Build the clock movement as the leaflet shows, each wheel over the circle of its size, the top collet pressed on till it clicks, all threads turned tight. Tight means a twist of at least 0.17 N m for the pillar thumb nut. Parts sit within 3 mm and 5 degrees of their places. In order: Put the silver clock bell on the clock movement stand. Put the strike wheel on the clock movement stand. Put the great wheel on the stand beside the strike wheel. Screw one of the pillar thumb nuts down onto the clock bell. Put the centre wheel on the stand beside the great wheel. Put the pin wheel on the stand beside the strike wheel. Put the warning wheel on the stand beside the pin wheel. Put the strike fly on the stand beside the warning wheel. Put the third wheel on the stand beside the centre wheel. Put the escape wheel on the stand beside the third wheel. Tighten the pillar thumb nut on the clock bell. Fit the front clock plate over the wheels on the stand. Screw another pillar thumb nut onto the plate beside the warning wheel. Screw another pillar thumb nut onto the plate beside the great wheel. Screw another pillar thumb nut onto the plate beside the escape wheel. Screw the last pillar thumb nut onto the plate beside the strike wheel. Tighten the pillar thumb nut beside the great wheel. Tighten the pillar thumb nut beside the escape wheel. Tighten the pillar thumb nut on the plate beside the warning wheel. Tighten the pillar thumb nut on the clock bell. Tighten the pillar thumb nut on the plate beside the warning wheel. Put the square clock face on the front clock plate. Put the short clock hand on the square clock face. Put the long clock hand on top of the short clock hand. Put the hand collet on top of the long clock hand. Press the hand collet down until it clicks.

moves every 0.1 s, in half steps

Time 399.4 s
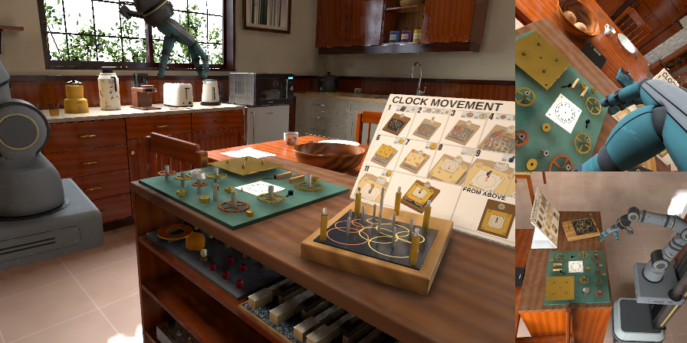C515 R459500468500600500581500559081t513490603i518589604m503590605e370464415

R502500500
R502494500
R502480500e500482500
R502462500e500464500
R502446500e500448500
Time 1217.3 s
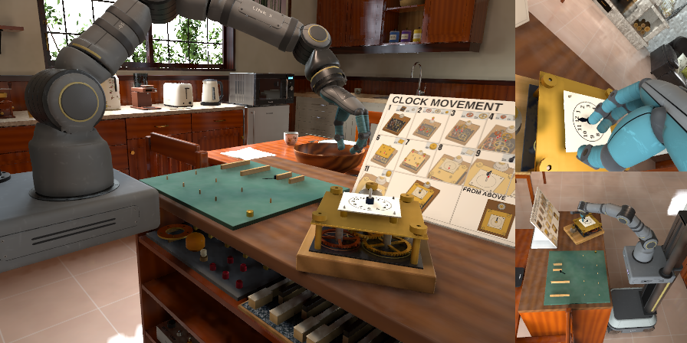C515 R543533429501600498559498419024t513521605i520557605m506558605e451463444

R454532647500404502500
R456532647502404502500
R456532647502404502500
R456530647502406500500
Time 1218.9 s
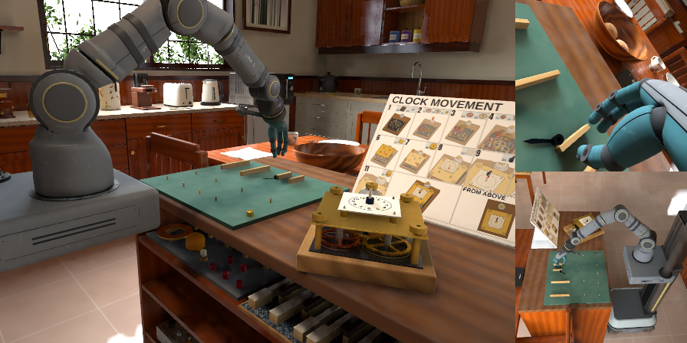C515 R516555517501600499551500586024t513521605i520557605m506558605e464472439

R498552516
hold
hold
hold
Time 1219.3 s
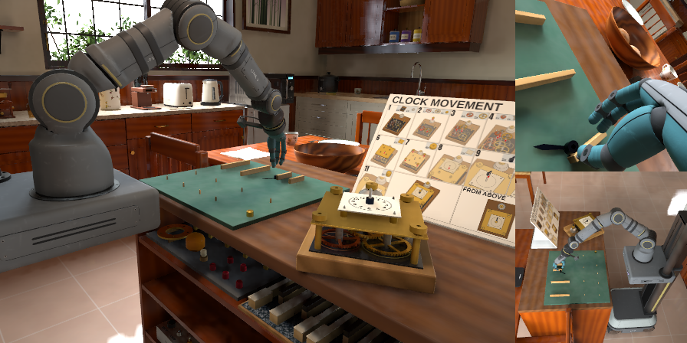C515 R516563520500600500544500590024t513521605i520557605m506558605e467477441

hold
R500514498500494500500
R499526496500492500500
R499536496500492500500
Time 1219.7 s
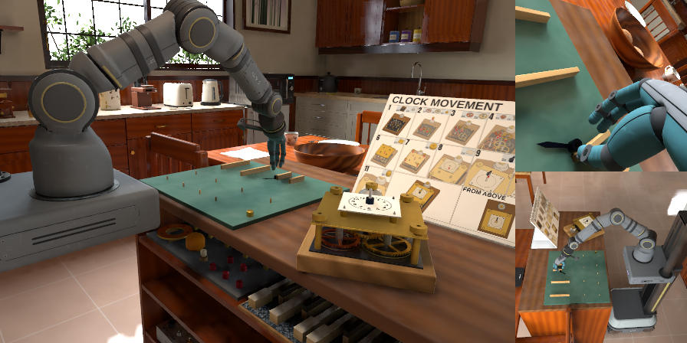C515 R516566520500600500542500591024t513521605i520557605m506558605e468478440

R499538496500494500500
R498536498
R500530498
R500522498
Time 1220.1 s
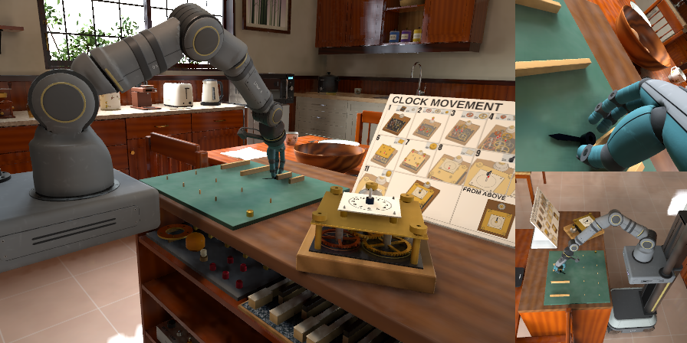C515 R515571520500600500540500591024t513521605i520557605m506558605e471481440

hold
R500504500
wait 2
Rt500503500i500498500m500497500
Rt500505500i500496500m500494500
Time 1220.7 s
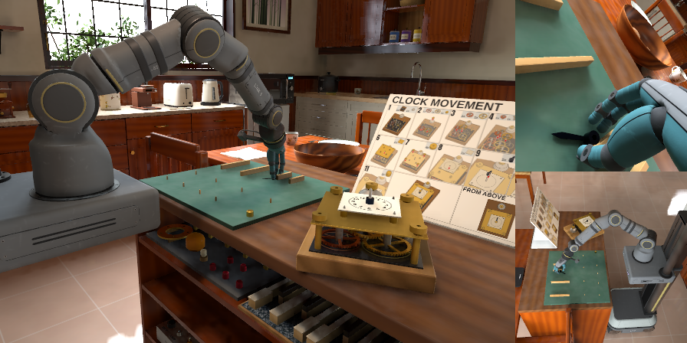C515 R515572520500600500540500591024t513521605i520557605m506558605e471482441

Rt500505500
Rt500505500i500496500m500494500
Rt500505500i500496500m500494500
Rt500505500i500496500m500494500
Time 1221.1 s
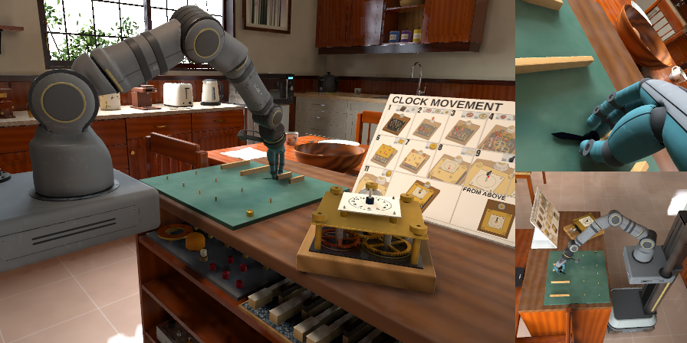C515 R515572520500600500540500591012t513527605i520552605m506551606e471482441

Rt500500499i500496500m500499499
Rt500499499i500495500
Ri500495500
Ri500495500
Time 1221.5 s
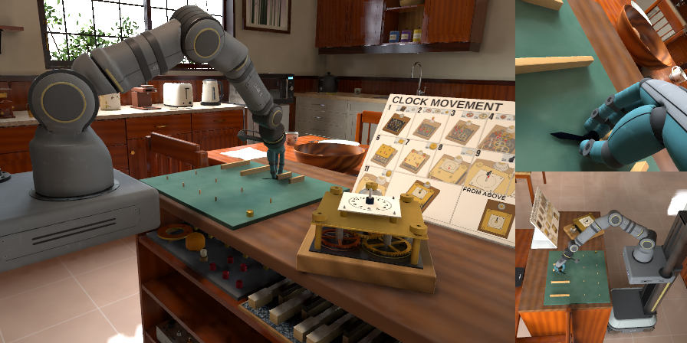C515 R515572520500600500540500591010t513526604i520547605m506550605e471482441

Ri500495500
Rt500503500i499499500m499499500
Rt501507499i499498499m499497499
Rt500505499i499499499
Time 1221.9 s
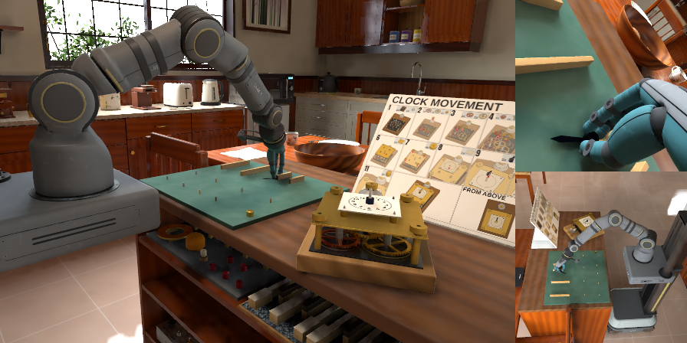C515 R515572520500600500540500591008t513527604i520545606m505549605e471482441

Rt500505499
Rt500505499i499497499m500497499
Rt500506498i499497498
hold
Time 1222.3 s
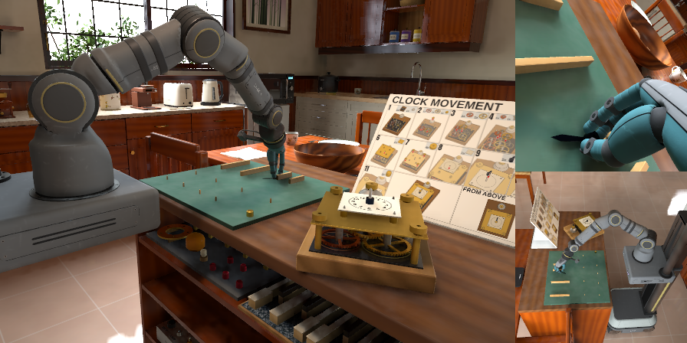C515 R515572520500600500540500591006t513528604i520545605m505549605e471482441

Rt500508498i499496499m500495499
Ri499496499m500495498
hold
R500488498
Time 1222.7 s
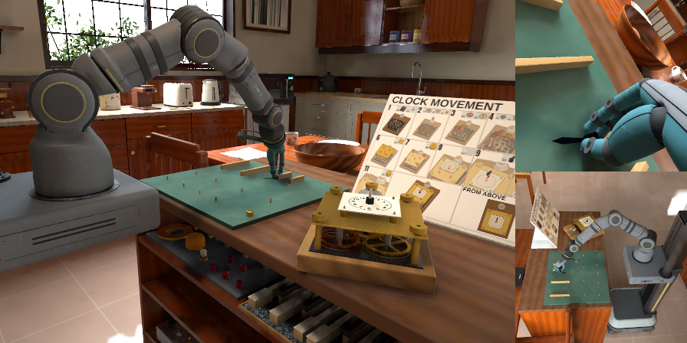C515 R515572520500600500540500591005t513529604i520544605m505549605e471482441

R502468498
R502434498
R503396496500502500500
R507376475500512500500
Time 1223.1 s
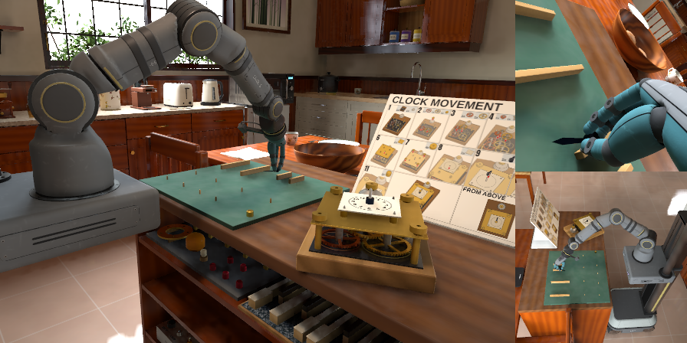C515 R516564520500600500541500591005t513528604i520544605m505549605e469478439

R518372442500530500500
R530396401500550500500
R540428368500568500500
R547456349500578502500t500509497m500494497
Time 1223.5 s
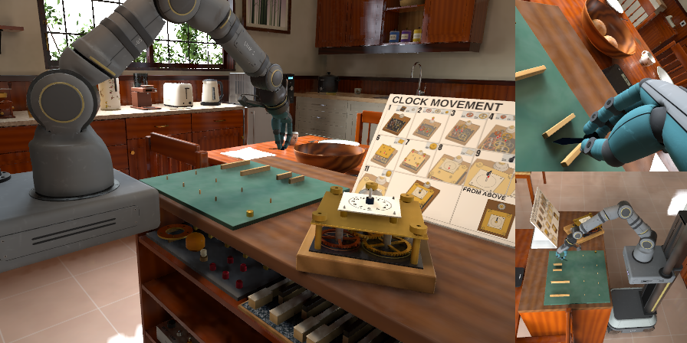C515 R519547508501600500559499581005t513528604i520544605m505549605e459464433

R550472339500584502500t501511496m500493497
R553478336500586500500i499496499
R553480334500586500500t501511496
R553480334500586500500m499492497
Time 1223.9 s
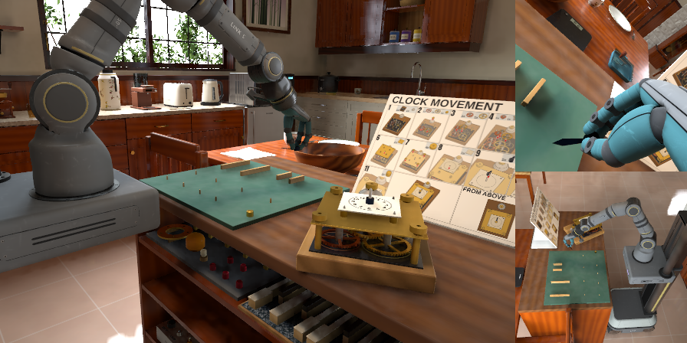C515 R527543483500600501589500546005t513529604i520544605m506549605e448456432

R553480334498586500500
R553482334498586500500e481494504
R555480334498586500500
R553482332498586500500
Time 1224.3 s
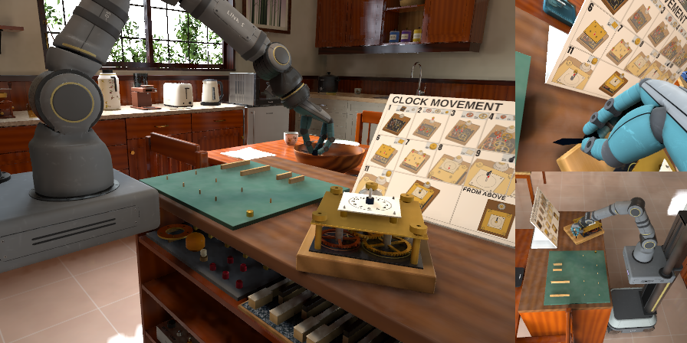C515 R535540457500600501600500502004t513529604i520543605m505549606e444454432

R553482334498586500500
R553482334498586500500
R553482334496586499500
R552484338496584499500
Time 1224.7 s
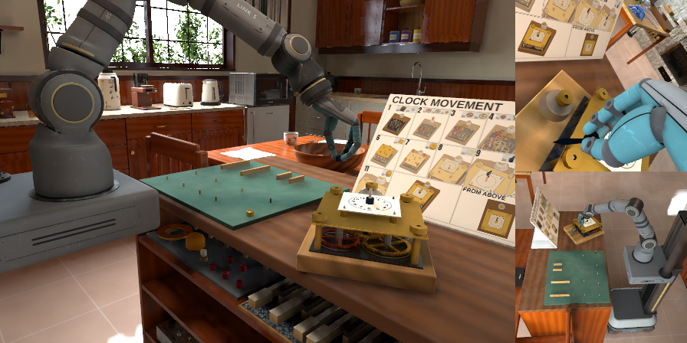C515 R542538434500600501592501461004t513529604i520543605m505549606e448456433

R550488343498582500500
R542504372498568500500
R528526413498546500500t499509498i500497499
R514536456t499507498i500498499m500493496
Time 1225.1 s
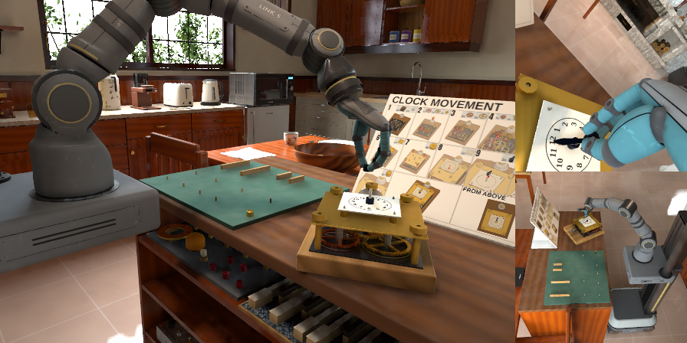C515 R550537409500600500566500425004t513529604i520543605m505549606e458463433

R506528483
R503514494i499499500m500494497
hold
hold
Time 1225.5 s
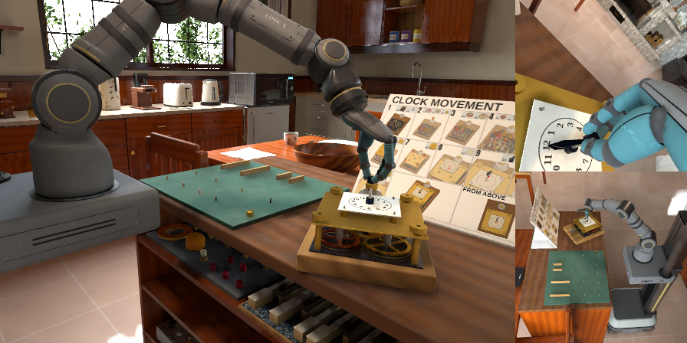C515 R551541406500600500563500423005t512528604i520543606m506548605e460465434

hold
hold
R500504502500502500500
R500510502
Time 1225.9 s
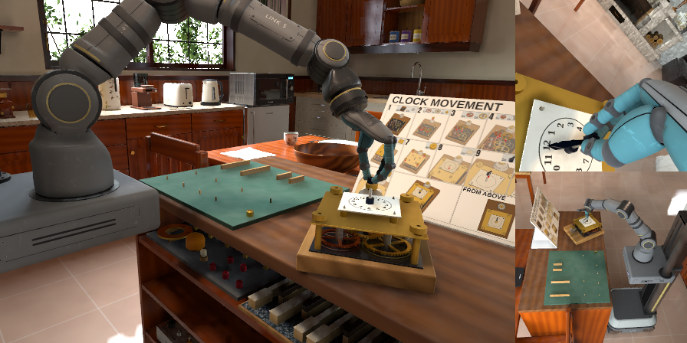C515 R551541406500600500563500422005t512528604i520543606m506548605e460465434

R498514502
R498514502
R498514500
R500514500
